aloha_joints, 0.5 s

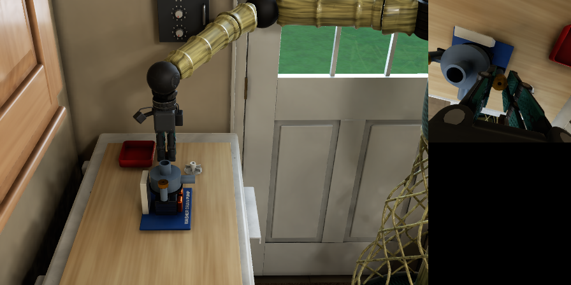R joints 83 46 88 82 -93 -80 -125, 860 -270 1014, 1 0 -100, -32 -95 0, 23. Torso joints 803. Base. Camera 1138 869 1738, -30 -81 -51, -94 35 0
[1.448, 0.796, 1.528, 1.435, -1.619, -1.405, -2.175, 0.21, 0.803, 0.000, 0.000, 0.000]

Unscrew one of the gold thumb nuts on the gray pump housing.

[1.452, 0.795, 1.521, 1.435, -1.615, -1.401, -2.519, 0.16, 0.802, 0.000, 0.000, 0.000]
